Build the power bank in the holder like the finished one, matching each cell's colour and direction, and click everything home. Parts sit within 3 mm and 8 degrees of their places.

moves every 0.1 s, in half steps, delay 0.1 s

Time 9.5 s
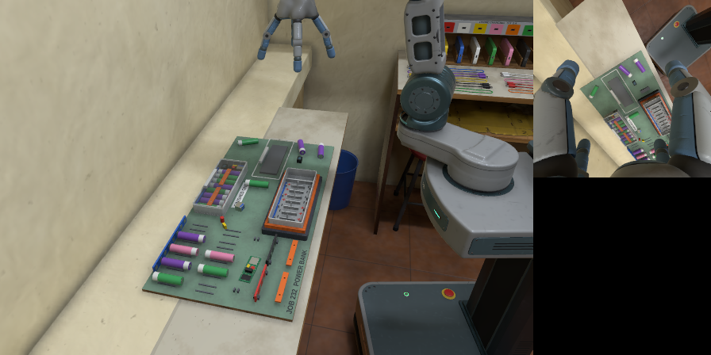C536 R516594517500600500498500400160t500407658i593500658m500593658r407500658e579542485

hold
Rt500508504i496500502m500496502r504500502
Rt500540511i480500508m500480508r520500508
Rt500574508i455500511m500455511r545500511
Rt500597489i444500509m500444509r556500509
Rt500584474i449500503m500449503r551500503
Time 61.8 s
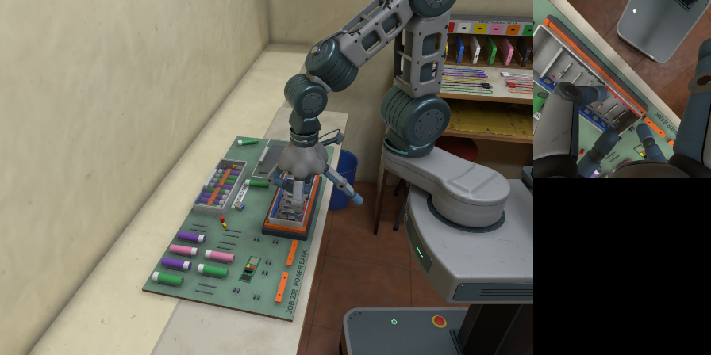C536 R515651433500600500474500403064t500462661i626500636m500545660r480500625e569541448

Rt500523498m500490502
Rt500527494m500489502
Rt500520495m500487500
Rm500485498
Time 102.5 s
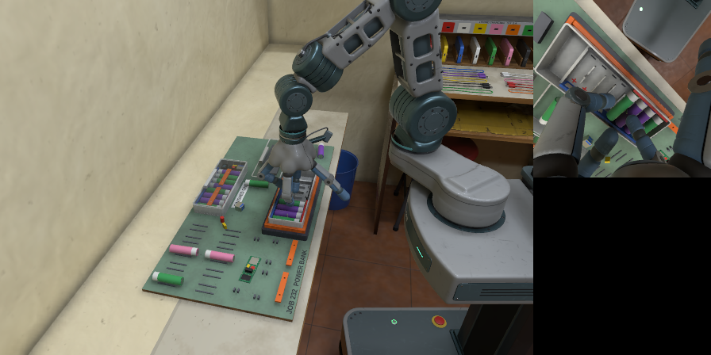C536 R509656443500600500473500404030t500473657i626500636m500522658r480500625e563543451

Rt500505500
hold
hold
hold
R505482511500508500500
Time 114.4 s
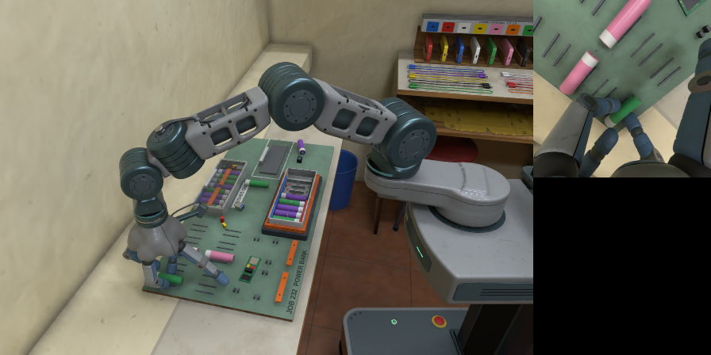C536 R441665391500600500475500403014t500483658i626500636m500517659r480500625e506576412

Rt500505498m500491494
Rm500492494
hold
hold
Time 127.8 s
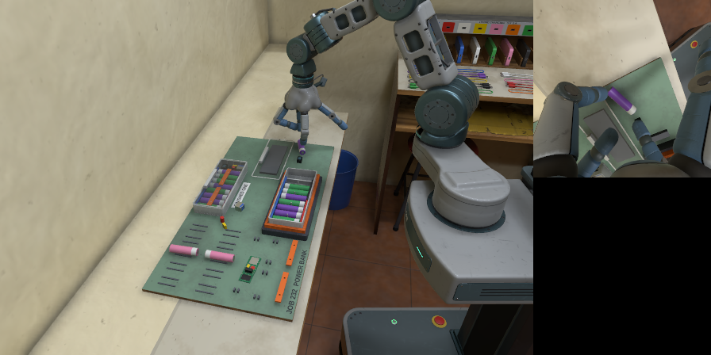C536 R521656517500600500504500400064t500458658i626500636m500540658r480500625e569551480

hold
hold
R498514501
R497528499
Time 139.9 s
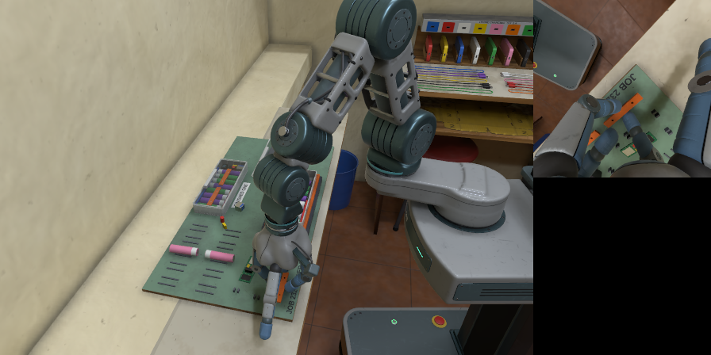C536 R501665383500600500404500527009t500486658i626500636m500514658r480500625e540547414

Rm500495497
Rt500503498
hold
R500496500
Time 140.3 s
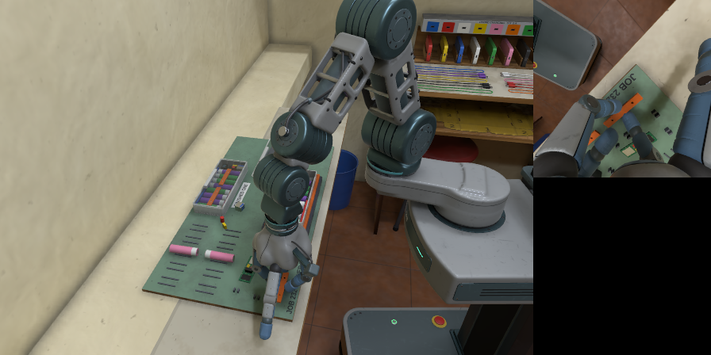C536 R501665383500600500404500527008t500486657i626500636m500514657r480500625e540547414

R502478504
R502458513
R505450544
R510454577
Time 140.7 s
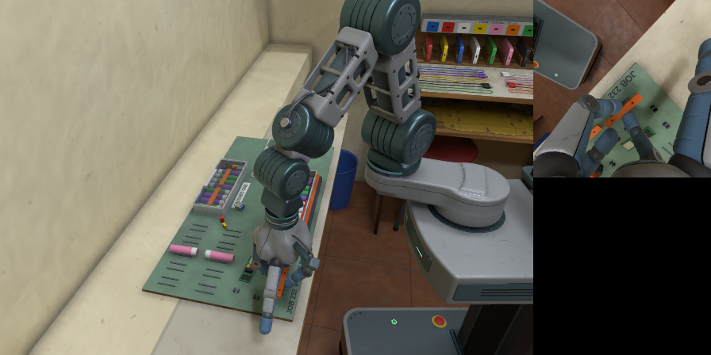C536 R501659385499600500404499527008t500487657i626500636m500514657r480500625e545545420

R512464600
R515476610
R516486614
R516494614
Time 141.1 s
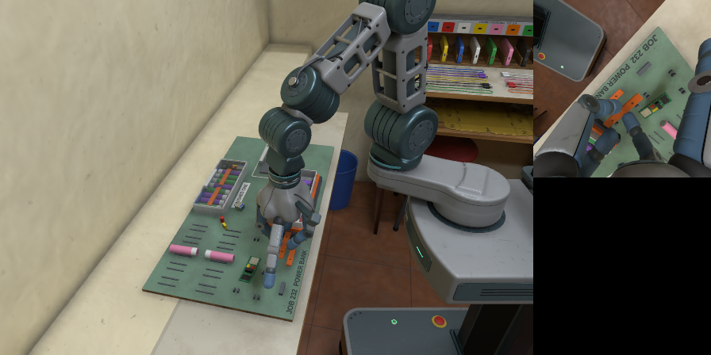C536 R504652407499600500404500527008t500487657i626500636m500514657r480500625e555542435

R515500610
R513506602502498499500
R509510580
R507514557
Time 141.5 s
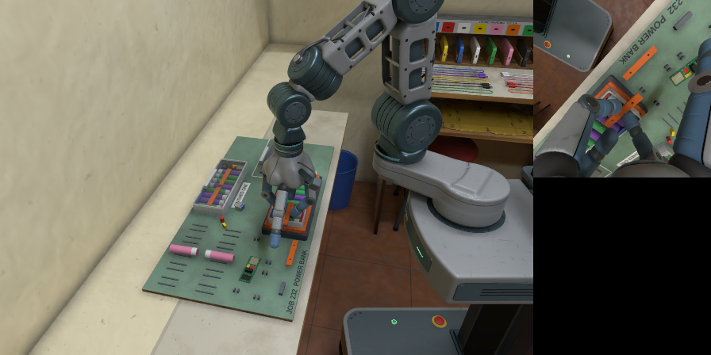C536 R506652430500600500403500526008t500487657i626500636m500514657r480500625e561541443

R503512530
hold
hold
hold
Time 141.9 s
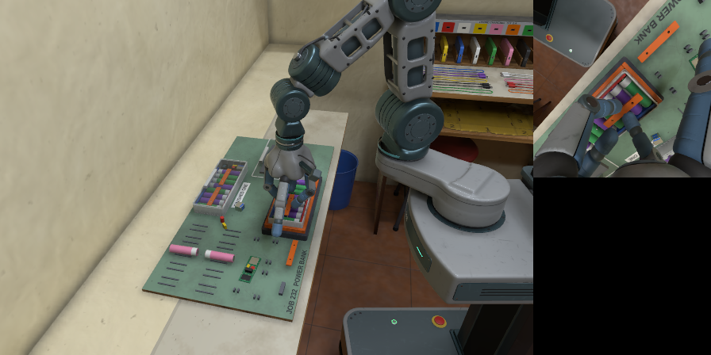C536 R507654435500600500403500526008t500487657i626500636m500514657r480500625e560541445

hold
R500506500
R502512499
R502510499
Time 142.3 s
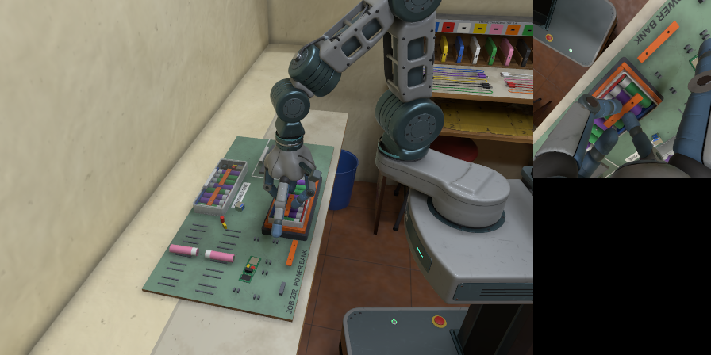C536 R507655435500600500403500526008t500487657i626500636m500514657r480500625e559542444

hold
hold
Rt500494500m500506500
Rt500491500m500509500
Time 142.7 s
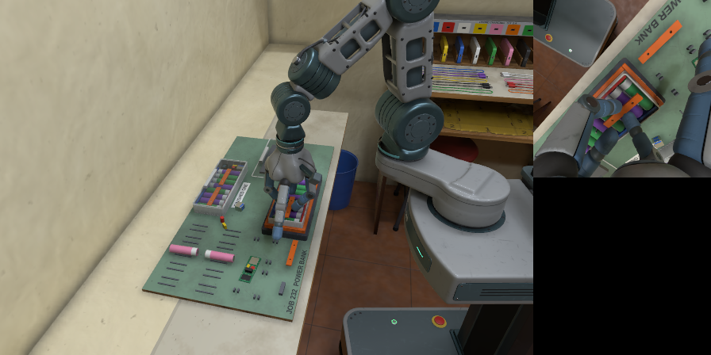C536 R507656435500600500403500526010t500486657i626500636m500514657r480500625e559542444

Rt500488499m500510499
Rt500497500m500504500
Rt500503501m500498500
Rm500496501
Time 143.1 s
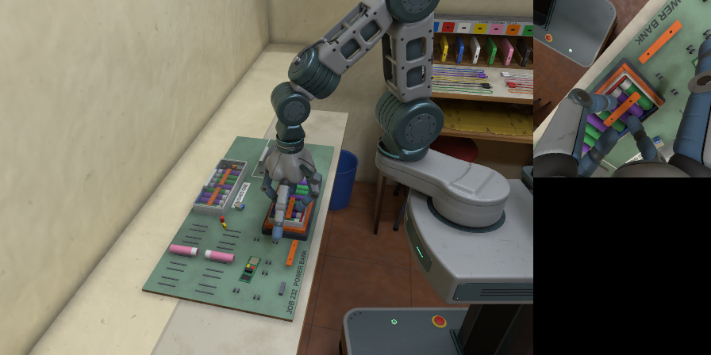C536 R507656435500600500403500526025t500478657i626500636m500522657r480500625e559542444

Rt500504500
Rt500502500
Rm500499500
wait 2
Rt500510499m500489499
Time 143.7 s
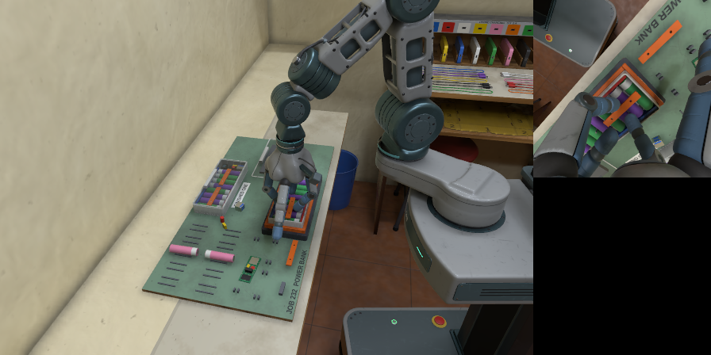C536 R507656435500600500403500526017t500482658i626500636m500518658r480500625e559542444

hold
hold
Rt500505499m500493498
Rt500507498m500489495
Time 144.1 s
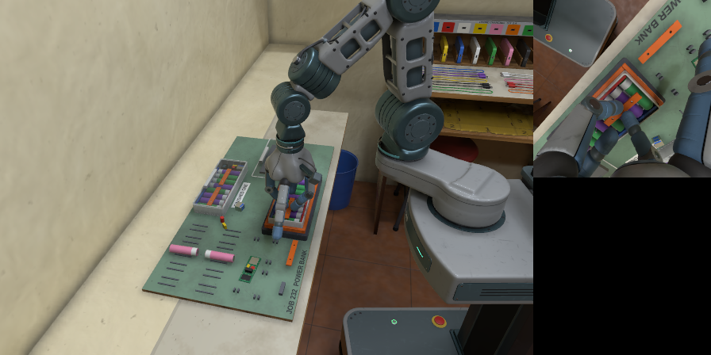C536 R507656435500600500403500526003t500490658i626500636m500511658r480500625e559542444

Rt500509496m500486493
Rt500510495m500484491
Rt500508495m500488493
Rt500502498m500496498
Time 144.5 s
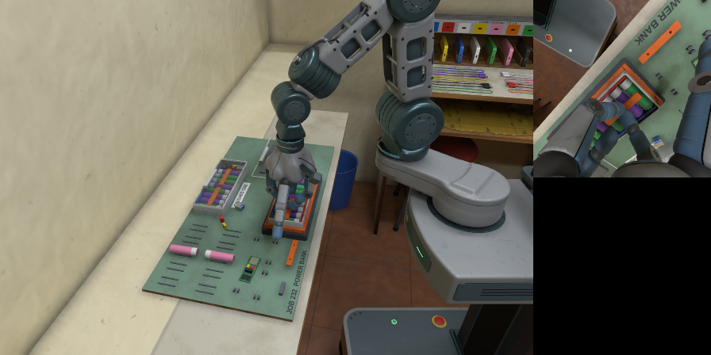C536 R507656435500600500403500526000t500492657i626500636m500507656r480500625e559542444

Rt500500499m500499499
Rm500500499
Rt500501500
Rt500501500m500501500
R498504501m500500501
R498508501
R498514501
R501520502t500502499
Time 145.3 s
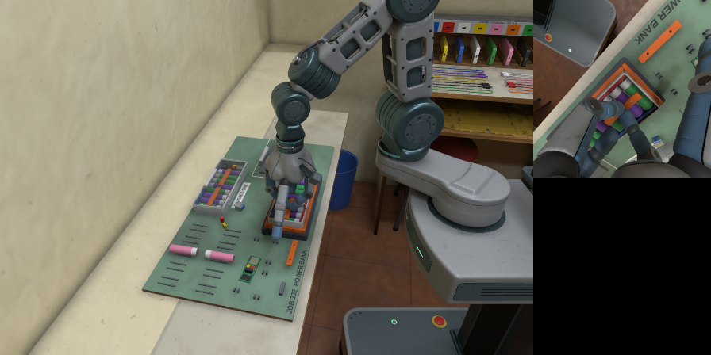C536 R507656435499600500403499526000t500491657i626500636m500506656r480500625e559542444

R501520502499502498500t500503498m500502502
R503518501t500505498m500503502
R503512501t500506497m500504503
R503504501t500508497m500506504
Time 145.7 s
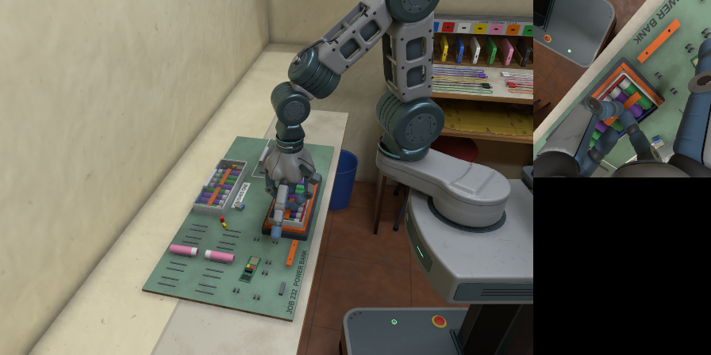C536 R507656435499600500404499527000t500491657i626500636m500507656r480500625e559542444

R501496502t500508497m500506504
R500490500t500500501m500501500
R498486501t500498500m500498498
R500484500
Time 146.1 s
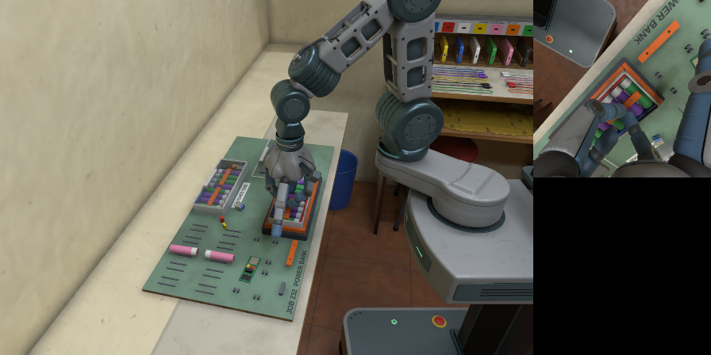C536 R507654435500600500404500527000t500493657i626500636m500510658r480500625e561541444

R500490500t500499500
Rm500498499
hold
hold
R500506500e496502506
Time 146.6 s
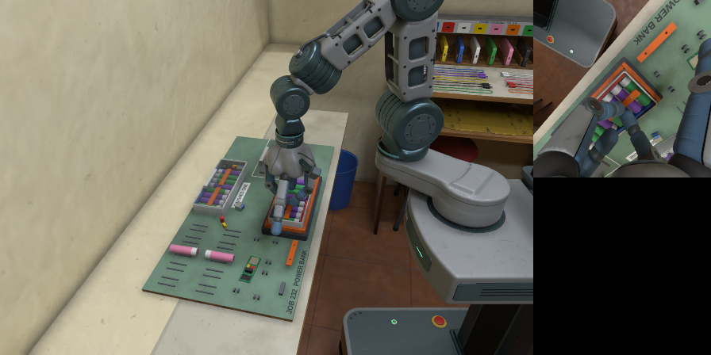C536 R507653435500600500404500527000t500492657i626500636m500509657r480500625e561541445

R500512500
R501518502
R500522500
R500520500
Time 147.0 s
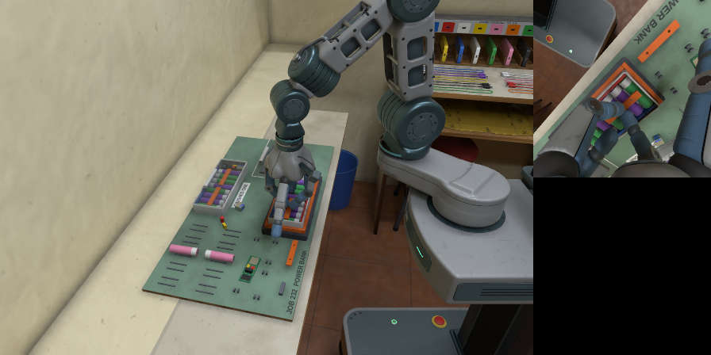C536 R507656435500600500404500527000t500492656i626500636m500509657r480500625e559542445

R500520500m500498499
R500526500m500496499
R500530500t500499501m500494499
Rt500499502m500493499
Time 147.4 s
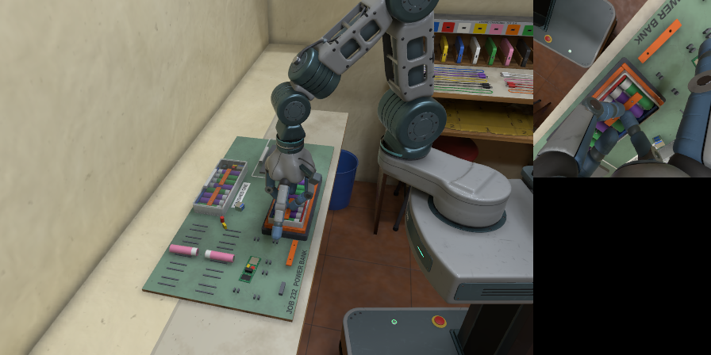C536 R507656435499600500404499527000t500492656i626500636m500509656r480500625e558542445

R500528500m500492499
R500518500t500499503m500491498
R502508499
R502500499
R502494499t500501498m500502498
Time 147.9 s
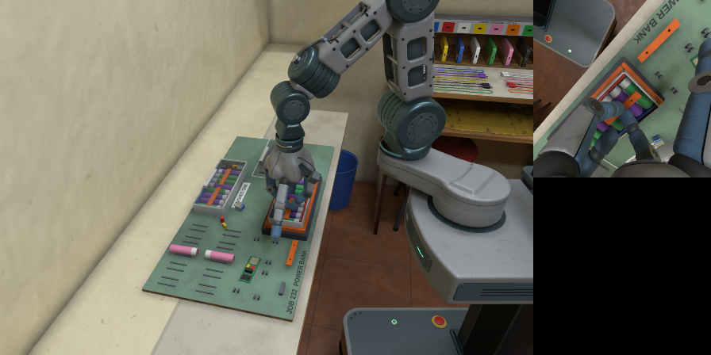C536 R507656435500600500404500527000t500491658i626500636m500507658r480500625e560542445

R502488499t500502496m500503499
R500484500t500502497m500501498
R500488500
Rt500500501m500498499
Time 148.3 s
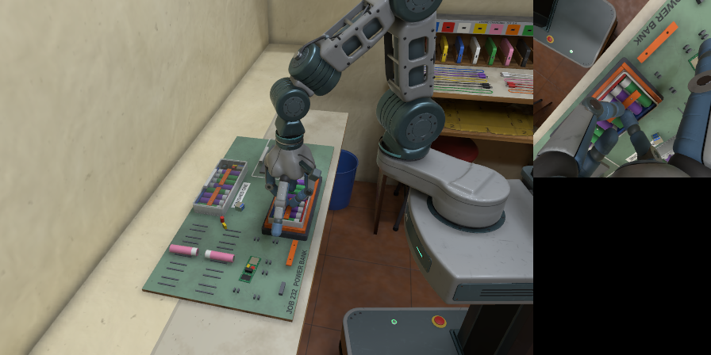C536 R507653435500600500404500527000t500492656i626500636m500509657r480500625e561541445

hold
hold
R500506500
R500514500
R500520500
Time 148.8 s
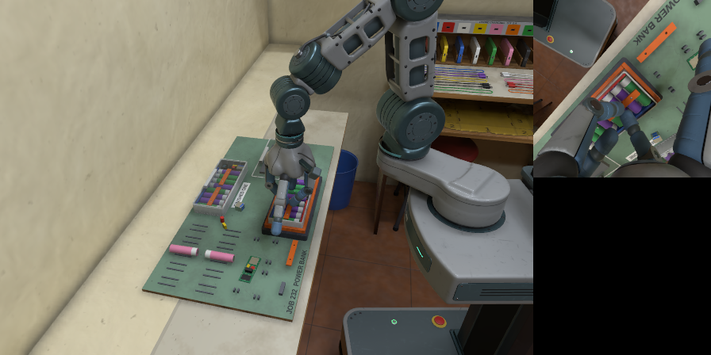C536 R507654435500600500404500527000t500492657i626500636m500509657r480500625e560542445

R500522500
R501520502
R501520502m500498500
R501526502t500501499
